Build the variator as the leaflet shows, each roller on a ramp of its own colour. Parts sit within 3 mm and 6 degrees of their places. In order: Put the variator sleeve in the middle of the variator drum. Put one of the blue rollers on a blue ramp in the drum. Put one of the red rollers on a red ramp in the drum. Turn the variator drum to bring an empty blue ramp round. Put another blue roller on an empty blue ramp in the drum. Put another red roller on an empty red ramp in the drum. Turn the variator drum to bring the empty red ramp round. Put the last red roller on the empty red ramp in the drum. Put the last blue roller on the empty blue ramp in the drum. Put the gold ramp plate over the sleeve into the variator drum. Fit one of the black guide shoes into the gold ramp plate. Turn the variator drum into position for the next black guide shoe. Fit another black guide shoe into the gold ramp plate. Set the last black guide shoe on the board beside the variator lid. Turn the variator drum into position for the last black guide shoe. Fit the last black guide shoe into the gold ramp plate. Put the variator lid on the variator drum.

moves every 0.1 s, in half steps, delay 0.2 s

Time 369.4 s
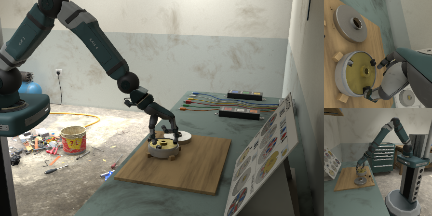C517 R499615540512592463595500531039t515510624i515584625m506544574e404502557

R475506548490482496500t500509500i500489500
R477510545490482496500t500508500i500495500
R478510543491482495500t500507500i500495500
R478512543491484495500t500503500i500497500
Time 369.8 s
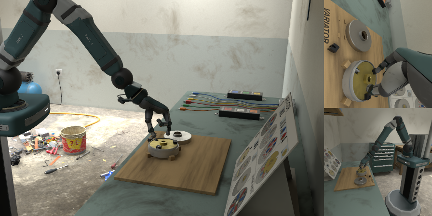C517 R494614550520589459590499543019t515523624i515569625m506544574e401499561

R478512543493484496500t500499500i500498500
R481510542493484496500t501504499i501494499m500500499
R481510542491484495500t501500500i500499500m500500499
R478512543491482495500t500504499i500496499
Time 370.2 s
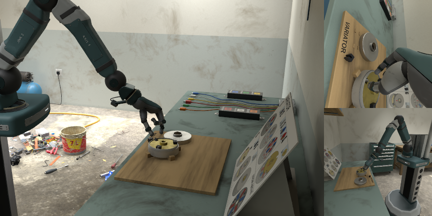C517 R490616558529585457584499554013t515526624i515566625m506544574e400498564

R479512541491484495500t500507498i500494498m500500497
R483510536493486496500t500500501i500501500m500500501
R485508528495488497500t500498501
R491504518m500500502
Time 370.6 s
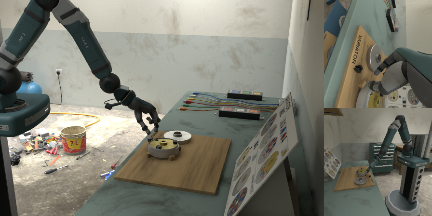C517 R486619567538581456577500564005t515532623i516560624m506544572e400498567

hold
Ri499501500
hold
R499500502
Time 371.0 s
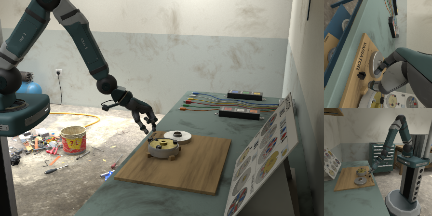C517 R484619570540580456574500567011t515529624i515565625m506543574e400498568

R499508502
R500516500
R502526501
R500532500
R500528500
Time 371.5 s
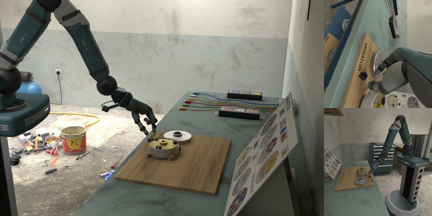C517 R484622570540580456574500567011t515528624i515565625m506543574e403500569

R500520500
R499510502
hold
hold
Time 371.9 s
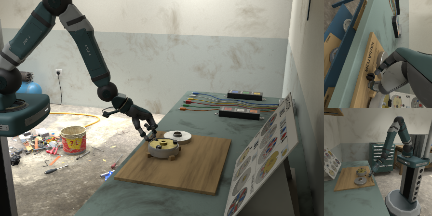C517 R484627570540580456574500567011t515528624i515565625m506543574e406503569

R500500500t500505500i500496500
hold
Rt500505500
Rt500505500i501496500
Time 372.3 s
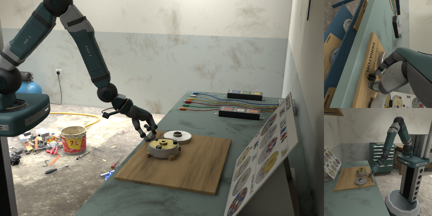C517 R484627570540580456574500567007t515531624i515562625m506543574e406503569

Rt500501500i500499500
Rt501505498i501495498m500500498
Rt501506498i501494498m500500497
Rt501507498i501493498m500500497
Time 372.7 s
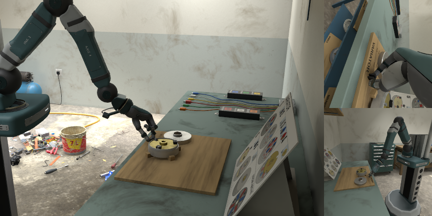C517 R484627570540580456574500567005t515533625i516562626m506543574e406503569

Rm500500497
Rm500500497
Rm500500497
R501498498m500500497
R500488496
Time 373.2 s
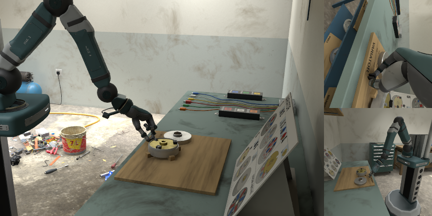C517 R484627570540580456574500567004t515534624i516560625m506544569e406503569

R504474490500502500500m500500497
R513458468500506500500
R523448446500512500500
R526446434500514500500
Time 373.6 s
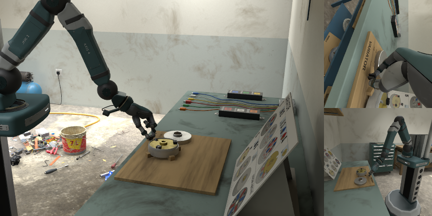C517 R486622567539580455575500566004t515534624i516560625m507544566e403500567

R526450434499514502500
R517476454
R507504476500504500500
R504510490
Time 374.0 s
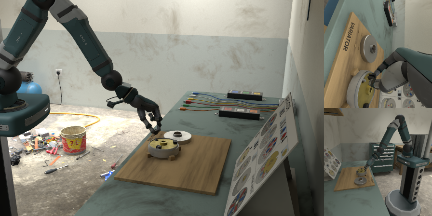C517 R490613555534580452581501559004t515534624i516560625m507544566e398497563

hold
hold
hold
R498508499502502501500
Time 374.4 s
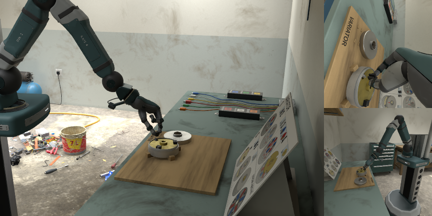C517 R491614554534580451581501558004t515534624i516560625m507544566e399498563

R495514497
R498516496
R498516499
R500516500
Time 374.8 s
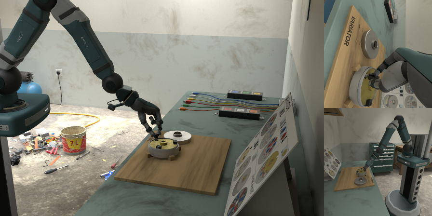C517 R490616554533581452582501557004t515534624i516560625m507544566e401499563

R500516500501500503500t500505499i500495499m500501499
R500510500t500502500i500498500m500500499
R500502500500500500500t500499500i500501500m500499500
Rt500497500i500503500m500499501
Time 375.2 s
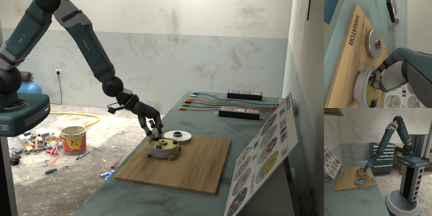C517 R490619554532581452582501557004t515534624i515561625m507544565e403500562

Rt500497500
hold
Rt500498500m500500502
Rt500498500i500501500m500501504
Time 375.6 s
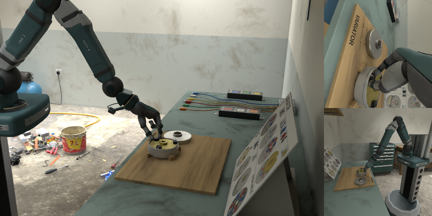C517 R490619554533581452582501557008t515530625i515564625m507543566e403500562

Rm500500504
Rm500501504
Rm500501503
Rm500500502
Rm499500502
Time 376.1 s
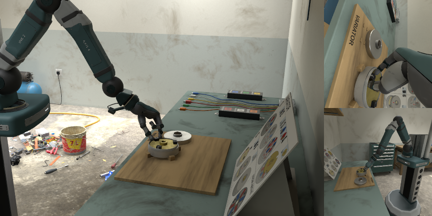C517 R490619554533581452582501557011t515529625i516565626m507544570e403500562

hold
Rm500500502
R500498500
R502486501
R506474506506504501500t500494500i499505500m500500501
R524478522525518506500t500489500i499511500
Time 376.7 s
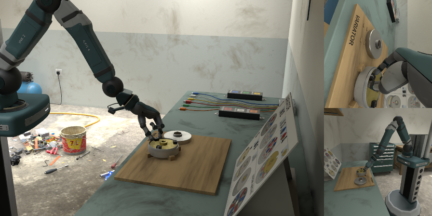C517 R490619554533581452582501557011t515529625i516565626m506544574e402500563

R545490542540532511500
R558498552547540515500
R558500554549542516500i500502500
R556502553546544517500
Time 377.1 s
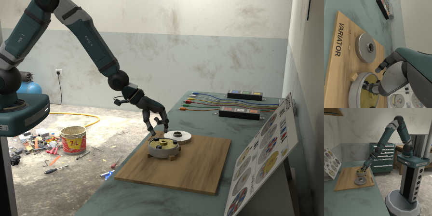C517 R497616560521592466590495543025t515519625i515574626m506544574e404501564

R553504551542544516500
R540504538532534513500
R524502526519522507500
R511500513511512502500
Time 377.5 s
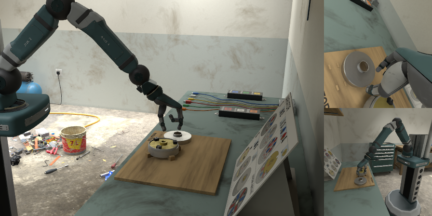C517 R508617572502600494599499511027t515518625i515575626m506544574e412507567

R504500505
hold
hold
R502506504498498499500
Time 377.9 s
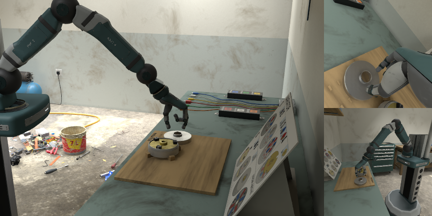C517 R510617575499600500600501503027t515518625i515575626m506544574e413509567

R505514508
R507526511500498500500
R507534511500498500500
R505530508
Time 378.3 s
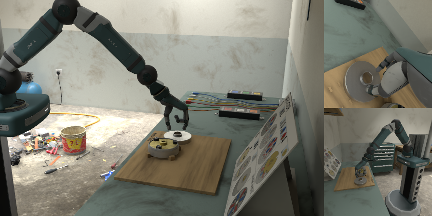C517 R511620576500600500600500504027t515518625i515575626m506544574e415510568

R502520504
R500510500
hold
hold
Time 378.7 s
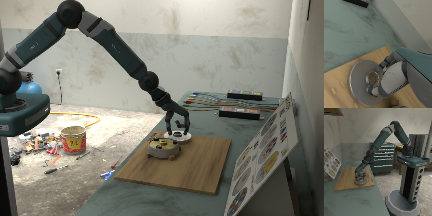C517 R511625577500600500600500505027t515518625i515575626m506544574e417513568

Rt500506500i500494500
hold
Rt500506500i500494500
Rt500501500i500493500
Ri500493500
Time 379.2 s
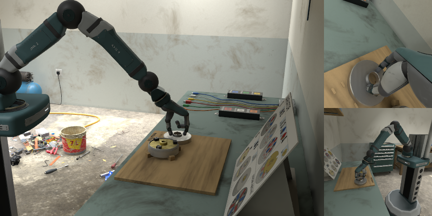C517 R511624577500600500600500505021t515522625i515572626m506544574e417513568

Ri500493500
R500502500t500505499i501495499
Rt501512497i502490497m500500498
Rt502519496i503485495m500500497
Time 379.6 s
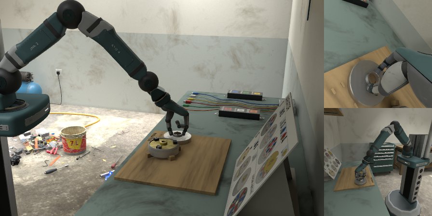C517 R511624577500600500600500505020t515521625i514568626m506544574e417513568

Ri502484495
Rt501518496m500500497
Rm500500497
Rm500500497
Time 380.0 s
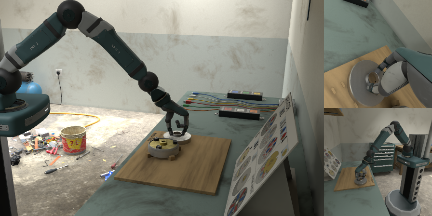C517 R511625577500600500600500505018t515523624i515567625m507544572e417513568

hold
Rm500500497
R500498500
R500488500
R499474497m500500497
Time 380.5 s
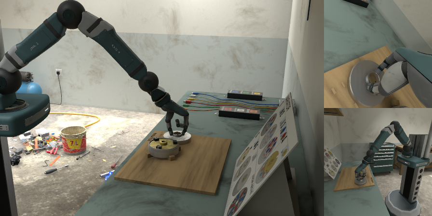C517 R511625577500600500600500505018t515523624i515567625m507544567e417513568

R496452488500502500500
R490436475500504500500
R479444450500510500500m500501498
R470464426500514500500
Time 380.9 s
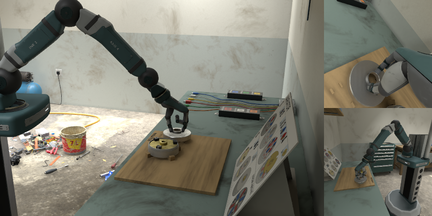C517 R511617575500600500600500504018t515523624i515567625m507544564e412508567

R466484414500516500500
R464494410500518500500
R466500414500518500500
R471500421499516502500
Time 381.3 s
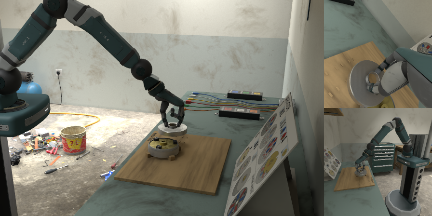C517 R504611560500600500600500494018t515523624i515567625m507545563e406503561

R478502440499510502500
R486502461499506502500
R493502481500504500500
R497502493500502500500
